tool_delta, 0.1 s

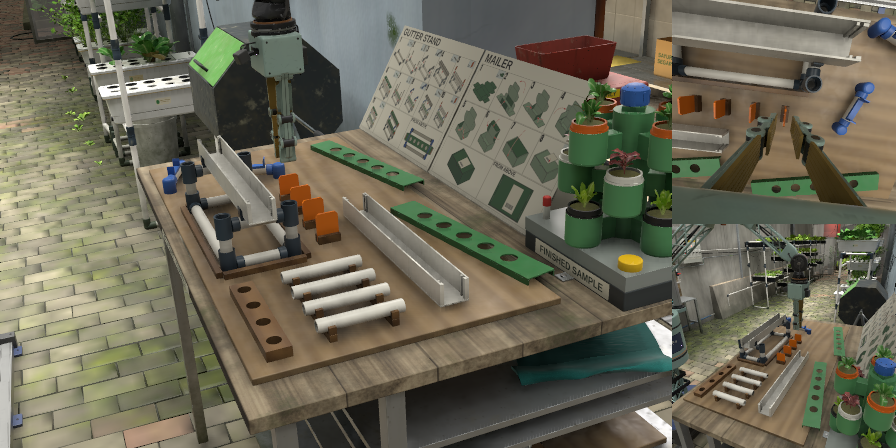R -143 499 1580, -1 100 -1, -33 0 94, 29. Base. Camera 628, -3 39 92, 100 7 0

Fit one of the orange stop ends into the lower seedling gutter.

R498502510499499499500
